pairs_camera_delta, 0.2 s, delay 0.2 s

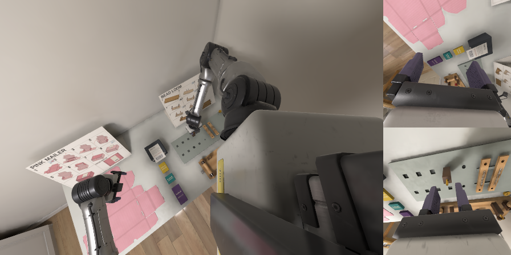R 14 19 895, 0 37 93, 81 -55 21, 35. L -337 269 590, 0 36 93, 7 -93 36, 94. Base. Head -86 69. Camera 975, 0 -36 -93

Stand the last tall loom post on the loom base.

R: position x=+0 y=+5 z=+10 rotation rx=+0.0 ry=-0.1 rz=+0.1 | L: position x=+0 y=+0 z=+0
